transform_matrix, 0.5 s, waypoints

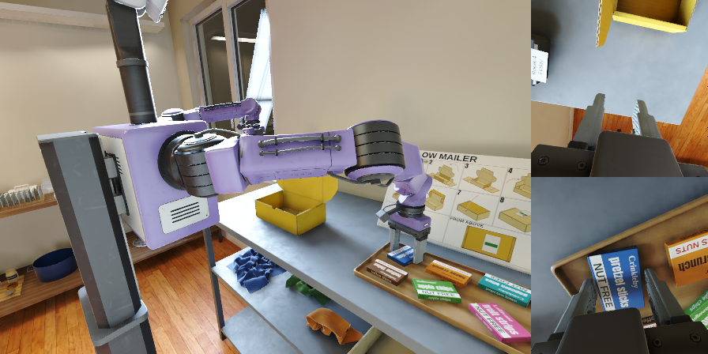R 560 -435 25, 0 1 -100, -27 -96 -1, 63. L 600 254 246, 0 -5 -100, -100 4 0, 38. Base. Camera -155 -670 469, 63 73 -27, 74 -67 -8
right matrix: 0.962 -0.273 -0.004 0.560 -0.273 -0.962 0.009 -0.435 -0.006 -0.008 -1.000 0.025; gripper: 0.063
left matrix: -0.041 -0.999 0.001 0.600 -0.998 0.041 -0.055 0.254 0.055 -0.003 -0.998 0.246; gripper: 0.038
base: 0.000 0.000 0.000

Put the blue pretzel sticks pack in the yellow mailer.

right matrix: 0.961 -0.276 -0.001 0.560 -0.276 -0.961 0.005 -0.434 -0.002 -0.005 -1.000 0.019; gripper: 0.057
